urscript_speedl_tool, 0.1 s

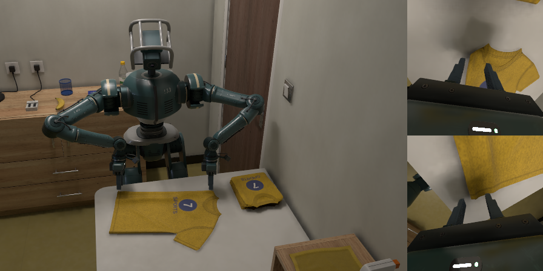R -364 1245 1590, 0 96 -29, 4 -29 -96, 44. L 74 1247 1611, 2 96 -28, 4 -29 -96, 44. Base. Camera 2077, 2 51 86, 100 -3 0

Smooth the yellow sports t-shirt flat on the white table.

speedl(in_tool([-0.004, 0.057, -0.042, 0.30, -0.02, -0.03]), a=5) # right
rq_move(152) # right
speedl(in_tool([-0.006, 0.046, -0.042, 0.27, 0.01, 0.02]), a=5) # left
rq_move(147) # left
set_base([0.000, 0.000, 0.00])
